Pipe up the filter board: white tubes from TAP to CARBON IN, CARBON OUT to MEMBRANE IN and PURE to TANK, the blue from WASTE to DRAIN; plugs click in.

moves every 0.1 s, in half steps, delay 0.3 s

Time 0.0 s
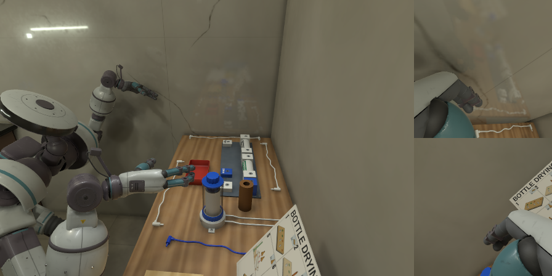C525 R469601411541520589591499458119t521486652i530630654m506630655e395697338 L409601616584537460473463411119t521513652i530370654m506370654e302672620

hold
R500496500 L500496500
R498486500e494484495 L498488500e510494501
R498474500e489470493 L498476500e514486502
R496464500e487460494 L498464500e514474504
R498456500e489454495 L498458500500500500500e513466506
R500446500e493446495 L498448500e517458508
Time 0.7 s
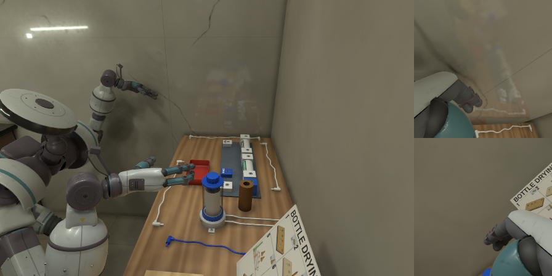C525 R468599411541520589591499458119t521486652i530630654m506630655e395696338 L409599616584537460473464411119t521513652i530370654m506370654e302672620

R500442500e496442496 L500444500e519454508
R500450500e492450497 L500450500500500500500e515456506
R500454500500500498500e492454499 L500454500e512460503
R500460500e490458499 L500460500e508462503
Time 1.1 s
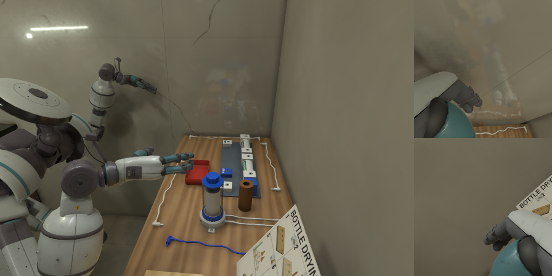C525 R468588411541520589591499458119t521486652i530630654m506630655e393686337 L409589616584536460473464411119t521513652i530370654m506370654e306665621

R500460500e494458499 L500458500e510462503
R500462500e494458501 L502460500e510464503
R500458500e496456502 L502458500e512462503
R500460500e494458499 L500460500e510464501
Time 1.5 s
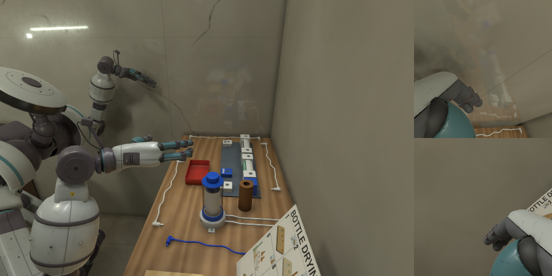C525 R468579411541520589591498458119t521486652i530630654m506630655e392675336 L408579616584536460473464411119t521513652i530370654m506370654e309656623

R500460500e496456500 L500460500e510464501
R500460500e496456500 L500460500e512464503
R500462500e496458500 L500462500e510466501
R502464500e496460500 L500462500e510466501
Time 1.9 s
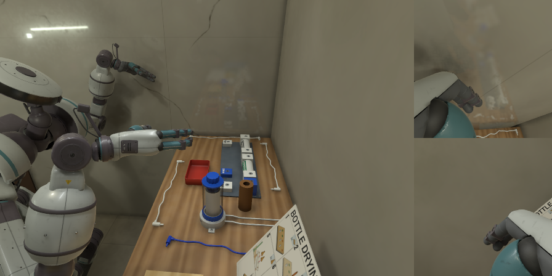C525 R468570411541520589591498458119t521486652i530630654m506630655e391666336 L409571616584536460473464411119t521513652i530370654m506370654e311648623

R502464500e496460502 L500462500e512466501
R500458500e498456500 L500458500e516464502
R500460500e496458500 L502460500e516464502
R500462500e494458499 L502462500e516466502
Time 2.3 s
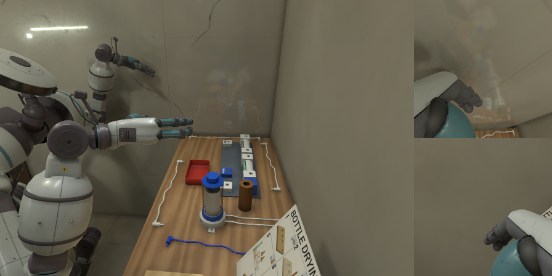C525 R468562411541520589591498458119t521486652i530630654m506630655e390658336 L409562616584536460473464411119t521513652i530370654m506370654e313640624

R500466500500500502500e492462501 L502464500e516470498
R502474498e486466502 L502472500e515476496
R502486498e488480501 L502484498e515486496
R502498500e492494499 L502496498500500502500e514496498
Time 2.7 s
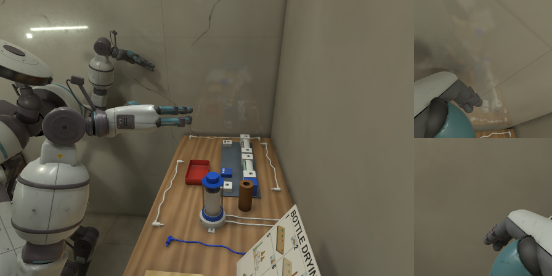C525 R468553411541520589591498458119t521486652i530630654m506630655e389649336 L409554617584536460473464411119t521513652i530370654m506370654e317633624

R502502500 Le510500501
hold
hold
hold
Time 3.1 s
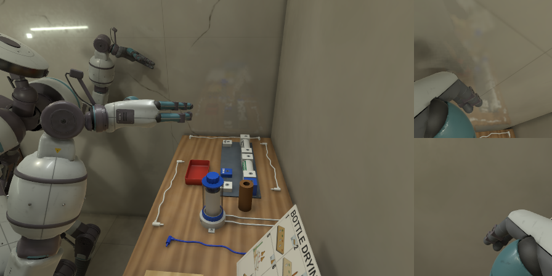C525 R469551411541520589591499458119t521486652i530630654m506630655e386645336 L409551616584537460473463411119t521513652i530370654m506370654e320630623

B501500499
B505501492
B513502479
B522503464
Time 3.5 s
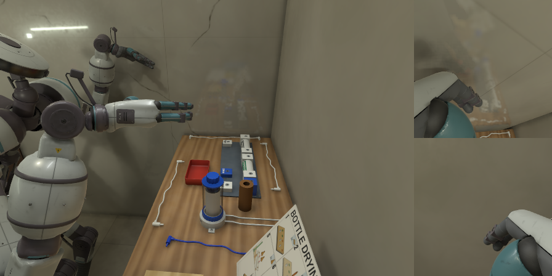C525 R469551411541520589591499458119t521486652i530630654m506630655e387645336 L409551616584537460473463411119t521513652i530370654m506370654e320630624

B530503450
B537504439
B542504431
B545504427
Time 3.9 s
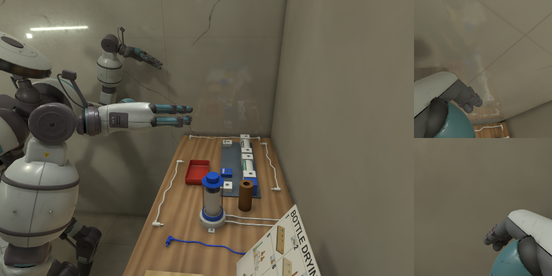C525 R470550400548520585587498452119t521486652i530630654m506630655e384645332 L426551609581537454467463413119t521513652i530370654m506370654e334630622

B546504424
B545504425
B543504428
L496498500 B539504435
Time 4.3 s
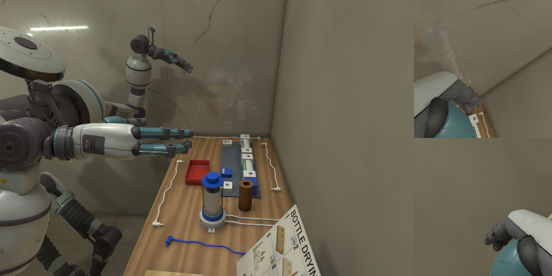C525 R472551366564520574576499435119t521486652i530630654m506630655e374645318 L472551579569537438450463422119t521513652i530370654m506370654e381630613

B534504445
B526503457
B518502470
B509501484
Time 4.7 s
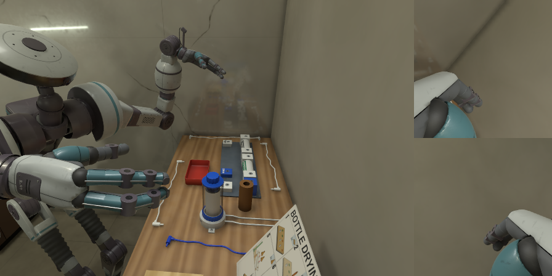C525 R467551332578520560561499421119t521486652i530630654m506630655e360645305 L510551541555537425435463433119t521513652i530370654m506370654e429630592

hold
hold
hold
hold
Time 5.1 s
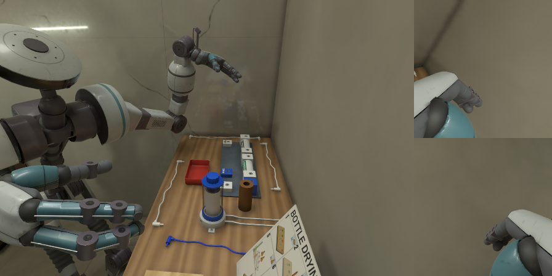C525 R463551319582520554555499416119t521486652i530630654m506630655e353645300 L522551525549538421430463439119t521513652i530370654m506370654e450629579

hold
hold
hold
hold
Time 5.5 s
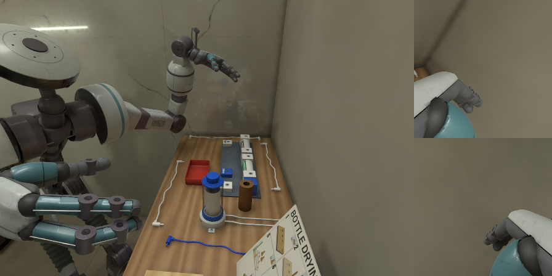C525 R463551320582520554555499417119t521486652i530630654m506630655e353645300 L521551526550537421430463439119t521513652i530370654m506370654e449630579

hold
hold
hold
Li498500500m500510500
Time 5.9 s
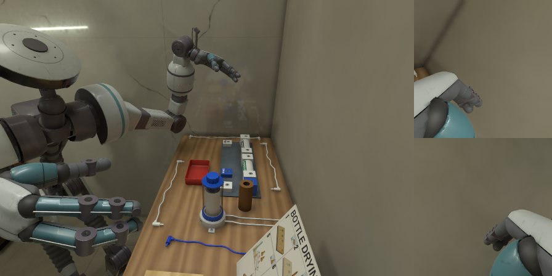C525 R463551320582520554555499417119t521486652i530630654m506630655e353645300 L521551526550537421430463439119t521513652i530370654m506370654e449630579

Li496500500m500537493
Li493500499m501564468
Li494500499m502561450
Lm503535449
hold
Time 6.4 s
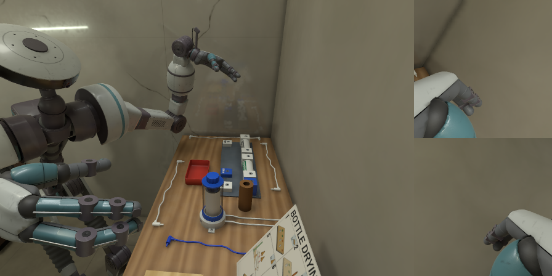C525 R463551320582520554555499417119t521486652i530630654m506630655e353645300 L521551526550537421430463439116t521514652i528371654m506384654e449630579

Lm501502489
Lm500501496
hold
hold
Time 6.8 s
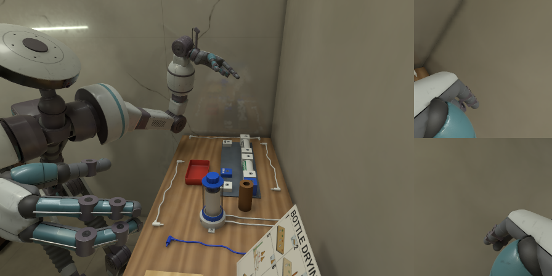C525 R463551320582520554555499416119t521486652i530630654m506630655e353645300 L521551526550537421430463439086t521514652i522371653m508445597e449630579

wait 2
L525518513510506503500t500498501i499509502e478492516
L551538526519512506500t500495501i499513502e465488524
L576558539529516509500t500492501i500514501e473486521
L589568546533520510500t500489501i500512500e490480513
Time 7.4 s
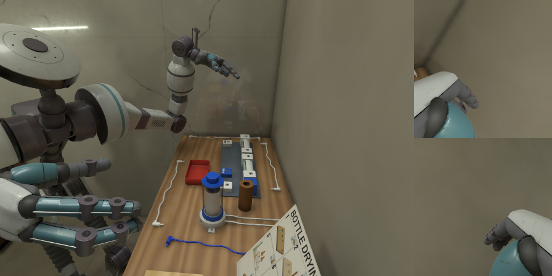C525 R463551320582520554555499417119t521486652i530630654m506630655e353645300 L521551526550537421430463439085t521514652i522371653m508446593e449630579

L597572547535520510500t500488501i500510500e497476512
L598572545537520510500i500510498
L596574545537520510500t500495499i501511492
L593574547537520508500t500494499i502510486
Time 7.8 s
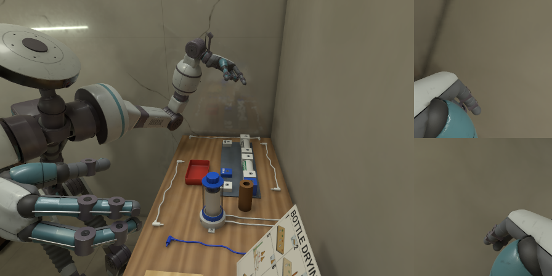C525 R462551320582520554555499416119t521486652i530630654m506630655e353645300 L535562533538554425425470441069t522506654i522387654m508446593e444626583

L589576550537520508500t500491499i503509483
L582580556539520508500t500492498i502509489
L573584563540520507500t500491492i501509495
L567584566538520504500t502489484i501510499
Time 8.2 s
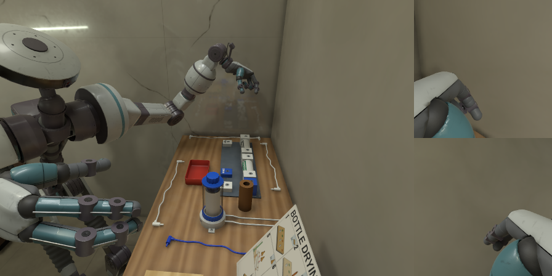C525 R463551320582520554555499416119t521486652i530630654m506630655e353644300 L554579543521575437418479447051t522496654i523402646m508446593e446619585

L556586571536520504500t502489482i501505500
L548588576536520502500t501490488i500504500
L537590581536520502500t500491495i500502500
L531590584534520502500t500491499
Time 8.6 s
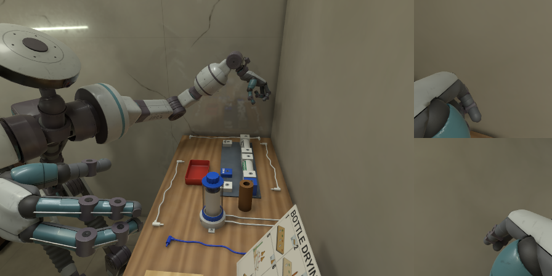C525 R463551320582520554555499416119t521486652i530630654m506630655e353644300 L569597557508590457411487456032t523482646i525414635m508446593e450612586

L523590585532520502500
L516590586532520500500
L512590588532522500500
L510588590532522500500e481506508
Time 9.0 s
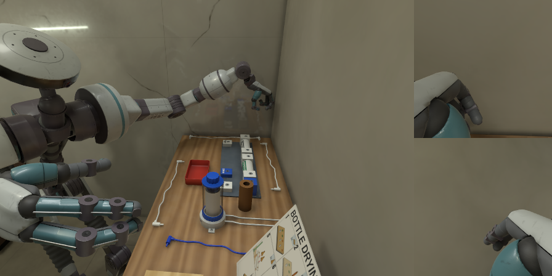C525 R463551320582520554555499416119t521486652i530630654m506630655e353644300 L577615574500598480405493468018t524470634i526418635m508446593e450610586

L510590590530520499500t500499500e481504508
L510590590530520499500
L510590588530522499500t500501500
L509588584530522499500t501500499i501504499m500500499
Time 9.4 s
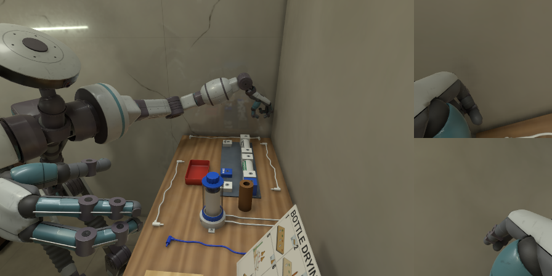C525 R463551320582520554555499416119t521486652i530630654m506630655e353644300 L580634593497600502402498483014t524467634i526418635m508446593e447612587

L507582565530520499500i500501500m501500500
L503570541528518497500t500499500
L500542518518512498500i500498500m500500501
Li500499500
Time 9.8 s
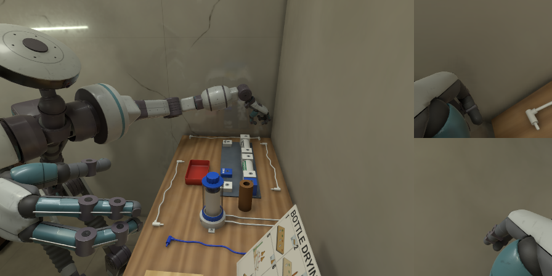C525 R463551320582520554555499416119t521486652i530630654m506630655e353644300 L582653613499597523400499498014t524466634i526419635m508446593e445612588

hold
hold
L507518495
L509534491500502498500
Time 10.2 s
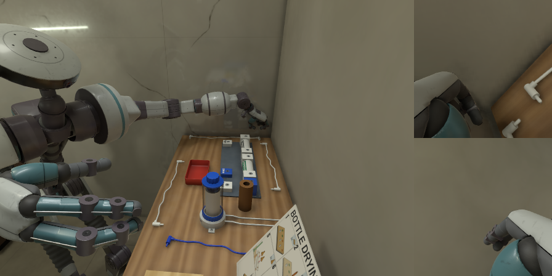C525 R463551320582520554555499417119t521486652i530630654m506630655e354644300 L583662619502593536400499506013t524466634i526418635m509446593e444614588

L512544487e506504497
L510544487498502500500e506500497
L509540489498502500500
L507538493
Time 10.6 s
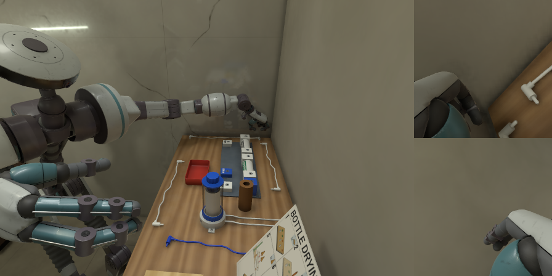C525 R463551320582520554555499416119t521486652i530630654m506630655e353645300 L584665618503593536400500507013t524466634i526418635m508446593e444615588

L505530494
L502524496
L500522500
L500520500
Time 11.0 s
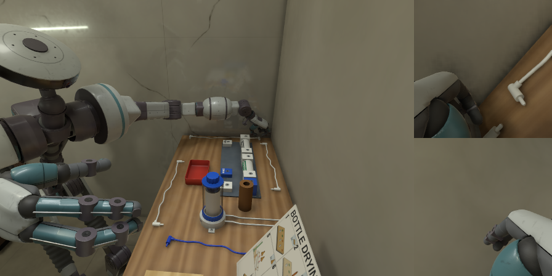C525 R463551320582520554555499416119t521486652i530630654m506630655e353644300 L586674616503593536400500508013t524466634i526418635m508446593e446615587

L500512500
L500504500
hold
Lt500496500i500503501
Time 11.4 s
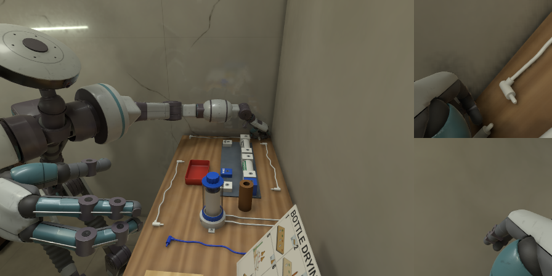C525 R463551320582520554555499416119t521486652i530630654m506630655e353644300 L586679615503593535400500508013t524466634i526418635m508446593e447616586

L500500500t500495500i500505501
Li500505500
L500502500i501506500
Lt500499500i501506500
Lt500499500i501505500
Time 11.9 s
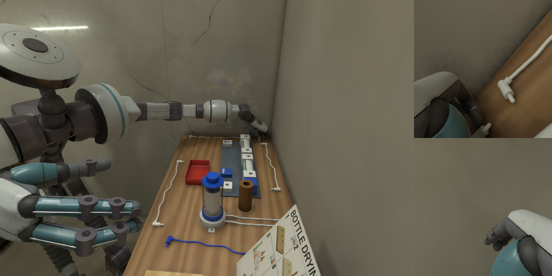C525 R463551320582520554555499416119t521486652i530630654m506630655e353644300 L586679615503593535400500508009t524463634i526421636m508446593e447616586

Lt500497500i501505500
Lt500496500i500502500
Lt500497498i500503498m500500499
Lt502490494i502510494m500500497
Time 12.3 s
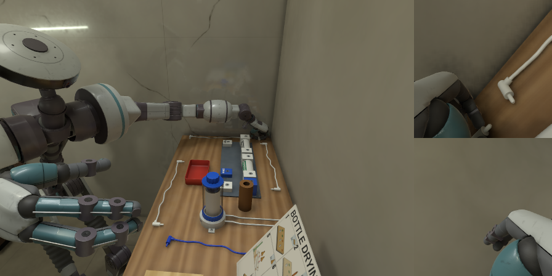C525 R463551320582520554555499416119t521486652i530630654m506630655e353645300 L586679615503593535400500508003t524460634i527427636m508446593e447616586

Lt502483491i503517490m500501496
Lt502486493i503514492m500500496
Lt502486493i501514492m500500496
Lt503485492i499516490m500500496
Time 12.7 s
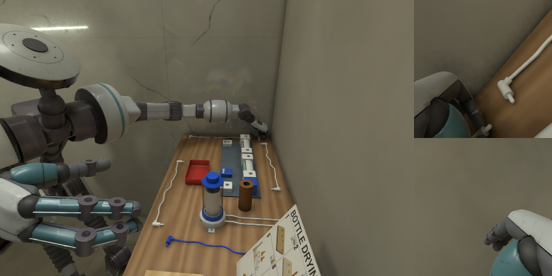C525 R463551320582520554555499417119t521486652i530630654m506630655e353645300 L586679615503594535400500508001t524459633i527429635m508446592e447616586

Lt503485493i500515491m500500496
Lt503489495i501512493m500500496
Lt502491496i497510494m500500496
Lt504489495i494510493m500500496
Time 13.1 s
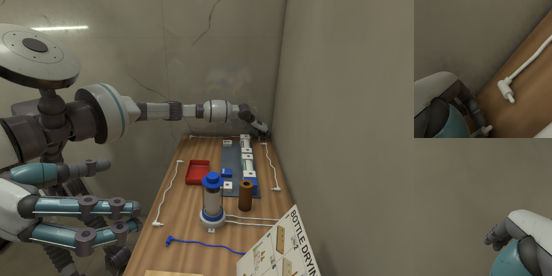C525 R463551320582520554555499416119t521486652i530630654m506630655e353645300 L586679615503594535400500508000t523458632i529430635m508446587e447616586

Li499511493m500500496
Lt503492497i501508496
Lt503491496i502509495m500499498
L500502500t502493497i500507496m500498499
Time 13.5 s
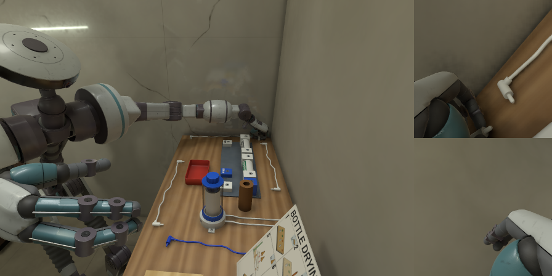C525 R463551320582520554555499416119t521486652i530630654m506630655e353645300 L586679615503594535400500508000t523458632i528430635m509446582e447616586

hold
L500496500
L500462496498498498500t502490496i502509495
L499426490494496497500t501492497i501507496
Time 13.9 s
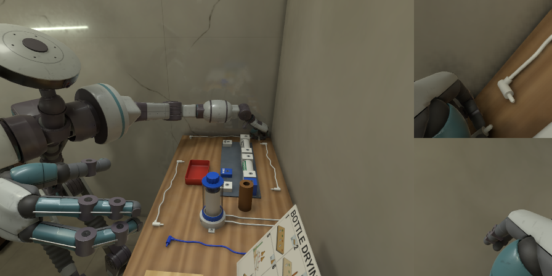C525 R463551320582520554555499417119t521486652i530630654m506630655e353644300 L586679615503594535400500508001t525458632i528430635m509445578e447616586

L489406469484486496500
L480404449474478497500t502491497i502508496e481500508
L475406437468472496500t502489495i502510494e481502508
L475410433466470496500t502487494i502512493
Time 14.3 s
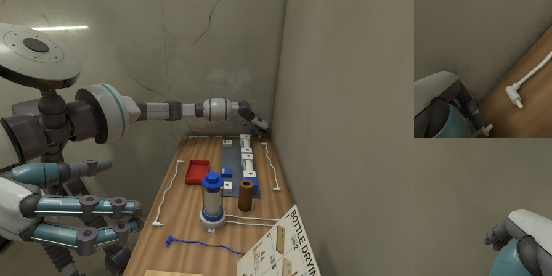C525 R463551320582520554555499417119t521486652i530630654m506630655e354645300 L586672614504594534400502507001t525459633i527430635m509444578e445616587

L473414433464468494500t502485493i503514492
L471414432462468494500t502483492i503515491
L467422438460468493500t502482491i502517489
L460436445459466491500t503483491
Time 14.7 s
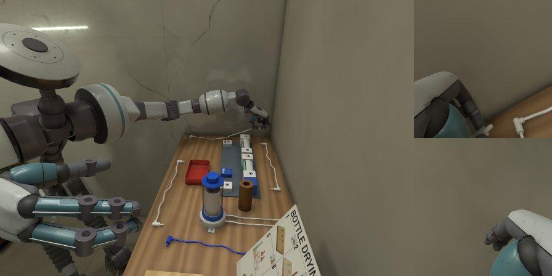C525 R463551320582520554555499417119t521486652i530630654m506630655e353645300 L581652601503599514401505488001t525458633i527430635m508444578e441617588

L451472470459464489500t504481491i498519488e458554493
L442510497459464487500t505481491e439572489
L439554525462466484500e420592481
L441582540468468484500
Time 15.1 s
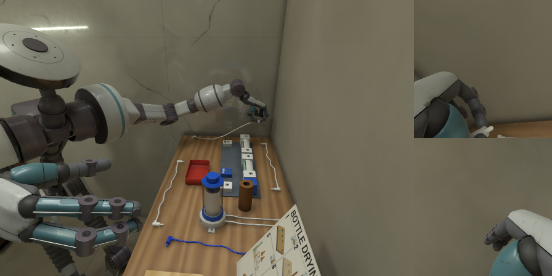C525 R463551320582520554555499417119t521486652i530630654m506630655e353644300 L574636587509599488407504463000t523457632i531430635m508444578e437624587

L458590533477476487500
L478580516487486490500t505484493i503517490
L494562503493494495500t504488495i502513493m500500499
L498544500498498500500t503491496i502510495
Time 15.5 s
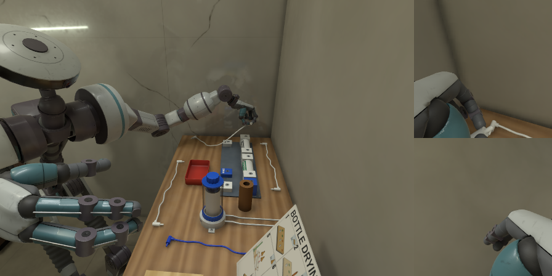C525 R463551320582520554555499417119t521486652i530630654m506630655e354645300 L563644590526591467420501440000t524457633i528430636m508444578e422641584

L504528496t502490495i502510494
L507520493t502491496i501509495
L509516489m500500501
L509514489
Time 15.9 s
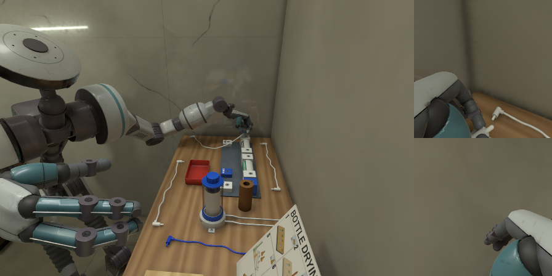C525 R463551320582520554555499416119t521486652i530630654m506630655e354644300 L560657591532587463424500435000t525458634i528430636m509444578e416651579

L507516491t502490495i502510494
L505518494t501490496
Lt500491496i501509495
L502500500t499488494i501512494
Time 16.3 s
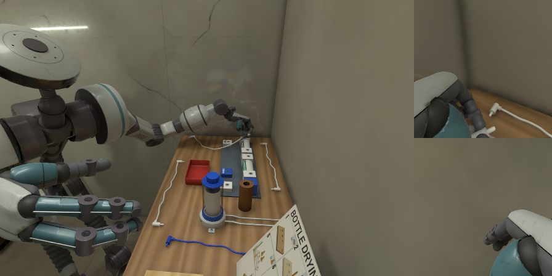C525 R463551320582520554555499416119t521486652i530630654m506630655e354645300 L562661589532587463424500435000t526458633i528430636m509444578e416652578

L502466500502502500500t500486494i502514493
L500426500506506503500t500484492i503515491
L500398498520518504500t501486493i503514492
L502390496533530508500t500488494i501512493
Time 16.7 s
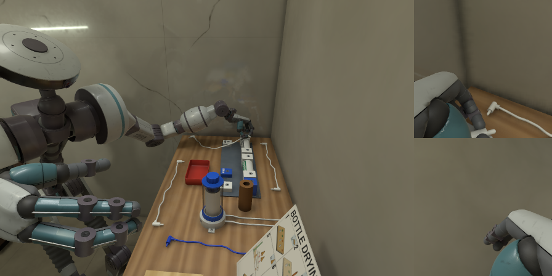C525 R463551320582520554555499416119t521486652i530630654m506630655e354645300 L563662588532587463424500435000t526458633i527430636m508444578e417652577

L504392496539536508500t501489495i500511494m500500499
L504396496539538510500t501490495i501510494e534412538
L502402496541538511500t501489495i502511494e533416532
L502402496541538509500t501488495i502512494m500500501e535422524
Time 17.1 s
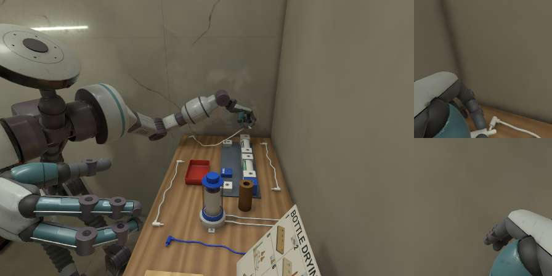C525 R463551320582520554555499417119t521486652i530630654m506630655e354645300 L563644589525593472417506445000t524458633i528430636m508444578e421642584

L502408496541538509500t501489495i502511494
L501414494541538509500
L500430496542538505500
L500448498540538501500
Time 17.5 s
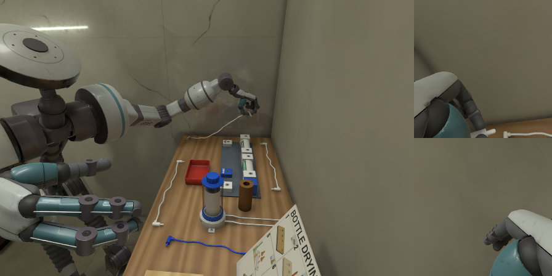C525 R463551320582520554555499417119t521486652i530630654m506630655e353645300 L563623589514599495404513474000t524458634i527430636m509444578e428625590

L498470498539538494500t501488494i502512493
L496486498539538490500t501489495i502511494
L494508499540538488500t501488495i502512494
L494526499538538484500t501486493i503514492e445524508
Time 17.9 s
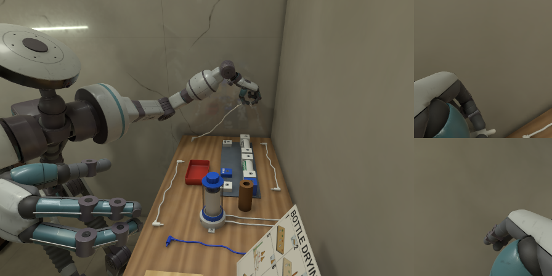C525 R463551320582520554555499417119t521486652i530630654m506630655e353645300 L563608590514597522401513505000t524458634i527430636m508444579e433615592

L494550501535538480500t501484492i503516491
L494566503533538478500t502482491i504517489
L493582505531538475500t502480489i502519487
L494590503529540473500t503478488i502521486
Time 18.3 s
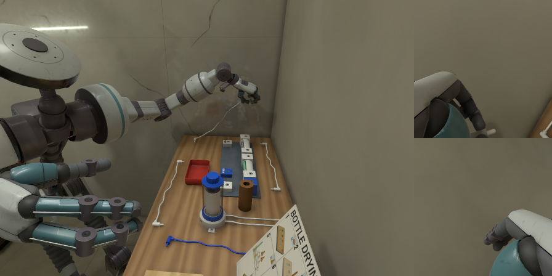C525 R463551320582520554555499417119t521486652i530630654m506630655e353645300 L563608590531585542408515537000t524458634i527430637m508444579e425618593

L494596503529540471500
L494596503527540471500
L495584506525534475500t504478488e437504501
L497570508520528480500e458498501
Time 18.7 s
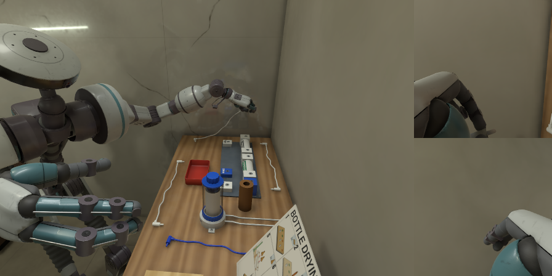C525 R463551320582520554555499417119t521486652i530630654m506630655e353644300 L563623591557567548426518564000t524458634i528430637m508444579e409629592

L497564508518524484500
L497562508516522484500t504479488i505520486
L497558506516522484500t503483491i503517489m500500499
L500538502511516489500t502486494i503514492m500499498
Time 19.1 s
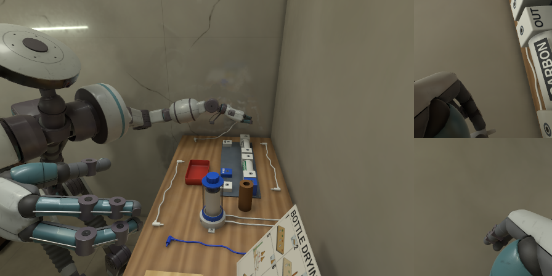C525 R463551320582520554555499417119t521486652i530630654m506630655e353644300 L563639591579546541447515583000t524458634i527430637m508444579e396632592

L500514500507508495500t501489495i502512493m500500499
hold
hold
Lm500500501
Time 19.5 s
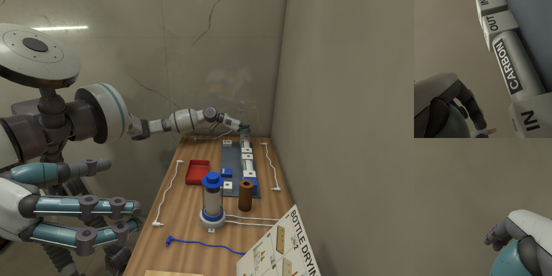C525 R463551320582520554555499417119t521486652i530630654m506630655e353644300 L562650592588533533461512591000t524457634i529430637m508444578e396647583

hold
hold
hold
L496510498502500502500e495488509
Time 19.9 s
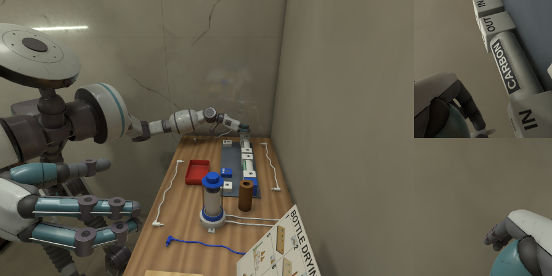C525 R463551320582520554555499416119t521486652i530630654m506630655e353644300 L562650592589532533462511592000t524457634i527430637m509444578e396648583

L494518497505500507500e490482513
L492522497507500507500e491484511
L492518497506500505500
L494518499504500504500
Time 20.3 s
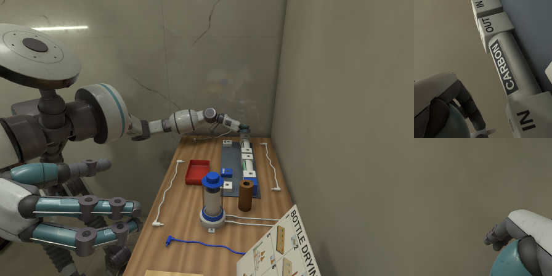C525 R463551320582520554555499417119t521486652i530630654m506630655e353644300 L562651592588533533462509592000t524457634i527430637m508444578e396647584

L498516502
L502514500
L500512500
L500510500
